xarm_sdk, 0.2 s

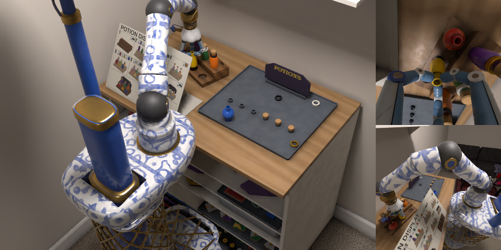R 562 258 102, 1 0 -100, 95 -31 1, 13, tips 0 -17 132, 11 6 132, -12 7 132. Base. Camera -722 -920 1409, 50 49 -71, 64 -76 -7
arm.set_servo_cartesian([562.2, 257.6, 101.7, 179.4, -0.2, 72.1])
arm.set_gripper_position(79)
arm.move_thumb(0.0, -17.0, 131.9)
arm.move_index(11.4, 6.0, 131.8)
arm.move_middle(-12.2, 6.7, 132.2)
base.move(0.0, 0.0, 0.0)

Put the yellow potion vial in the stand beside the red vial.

arm.set_servo_cartesian([563.3, 257.5, 96.7, 179.4, -0.2, 72.2])
arm.set_gripper_position(0)
arm.move_thumb(0.0, -9.6, 127.2)
arm.move_index(2.1, 1.3, 124.9)
arm.move_middle(-2.2, -0.2, 124.3)
base.move(0.1, 0.1, 0.0)
